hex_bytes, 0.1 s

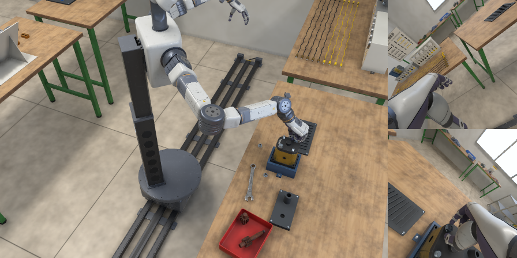R 435 1190 1045, -2 100 -1, 94 1 -35, 12, tips 16 28 124, 16 66 126, 6 44 68, -10 41 61, -22 39 55. L 254 1154 2054, 1 100 0, -92 0 39, 96, tips 15 10 123, 21 -103 125, 4 -104 126, -13 -104 122, -29 -103 103. Base. Camera 1372, -2 73 69, 100 3 0

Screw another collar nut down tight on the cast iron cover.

8058028027FE800629E0A800800800800800800800800800801800810800800800800800800800800800000800800800800800800800800800800800800800800800800800800
